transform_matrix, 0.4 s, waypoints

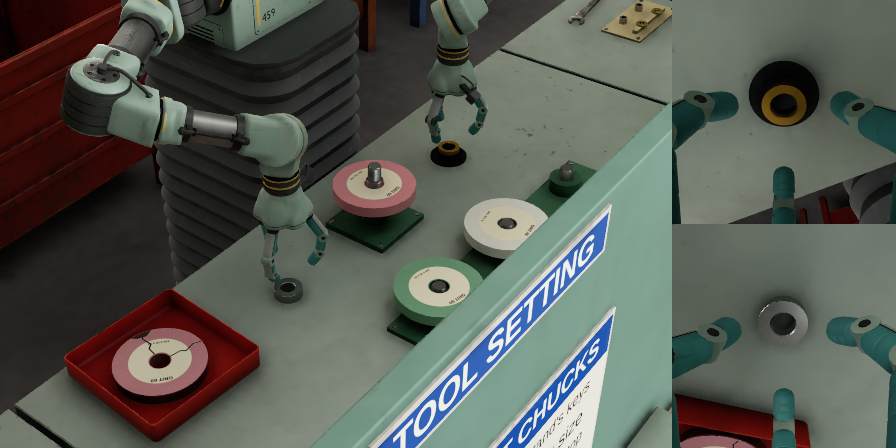R 409 -361 77, 0 0 -100, 96 -27 0, 68, tips 0 -42 147, 37 21 146, -36 21 147. L 392 144 73, 0 0 -100, 0 -100 0, 73, tips 0 45 147, 38 -22 147, -38 -22 147. Base. Camera 1380 -1381 1226, -51 61 -61, 78 63 -3
right matrix: 0.270 0.963 0.000 0.409 0.963 -0.270 -0.003 -0.361 -0.003 0.001 -1.000 0.077; gripper: 0.068; thumb: 0.000 -0.042 0.147; index: 0.037 0.021 0.146; middle: -0.036 0.021 0.147
left matrix: 1.000 0.000 -0.001 0.392 0.000 -1.000 0.000 0.144 -0.001 0.000 -1.000 0.073; gripper: 0.073; thumb: 0.000 0.045 0.147; index: 0.038 -0.022 0.147; middle: -0.038 -0.022 0.147
base: 0.000 0.000 0.000

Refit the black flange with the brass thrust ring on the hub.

right thumb: 0.000 -0.042 0.146; index: 0.036 0.021 0.147; middle: -0.037 0.021 0.147
left matrix: 1.000 0.000 -0.002 0.392 0.000 -1.000 0.001 0.144 -0.002 -0.001 -1.000 0.038; gripper: 0.070; thumb: 0.000 0.043 0.147; index: 0.037 -0.022 0.147; middle: -0.037 -0.022 0.147
